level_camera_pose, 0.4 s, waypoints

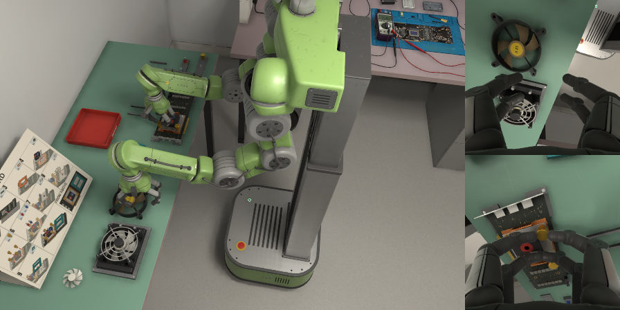R -285 1251 1056, 3 100 6, -89 0 45, 14, tips 18 -15 131, 18 15 131, -18 5 130, -18 -6 131. L -301 1180 658, 0 100 0, 100 0 6, 61, tips 18 38 141, 18 -38 140, -18 -39 140, -18 39 140. Base. Camera 1295, 0 82 58, 100 0 0
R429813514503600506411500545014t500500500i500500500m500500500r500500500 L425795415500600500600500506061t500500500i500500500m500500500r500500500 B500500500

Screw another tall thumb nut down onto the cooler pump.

R429813514504600507416500555000t500508496i499487493m500489493r500512493
